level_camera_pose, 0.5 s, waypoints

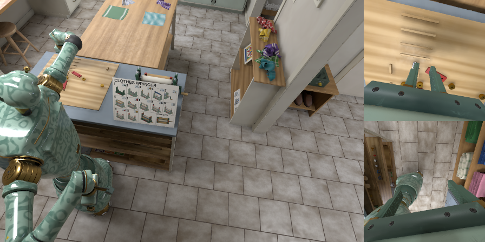R -285 946 203, 1 100 0, 12 0 -99, 110. L -766 1129 1228, 1 100 -2, 98 -1 -18, 26. Base. Camera 1219, 7 84 54, 100 -9 0
R429737301501600500512500401110 L308782557501600498598499482026 B500500500

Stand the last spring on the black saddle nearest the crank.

L304786559500600499598500482026
